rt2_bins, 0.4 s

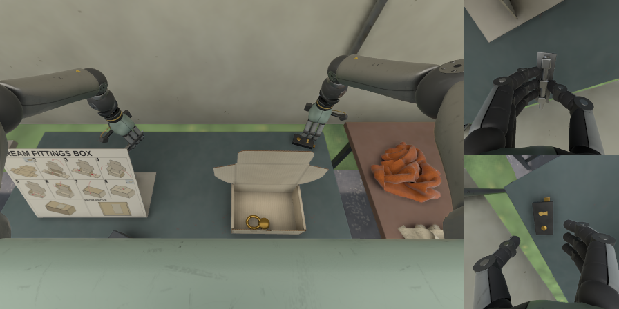R 653 -329 913, 6 -1 -100, -95 31 -6, 73, tips 0 -46 145, 23 44 147, 0 45 147, -23 44 147. L 603 417 891, -2 -2 -100, 47 88 -3, 12, tips 0 18 145, 23 -12 147, 0 -12 148, -23 -12 147. Base. Head 0 60. Camera 124 0 1613, 50 0 -87, 0 -100 0

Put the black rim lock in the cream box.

0 128 128 115 128 128 127 111 128 129 128 128 128 128 128 127 128 128 128 128 128 115 129 128 128 123 255 128 128 128 128 128 128 128 128 128 128 128 128 128 128 128 128 128
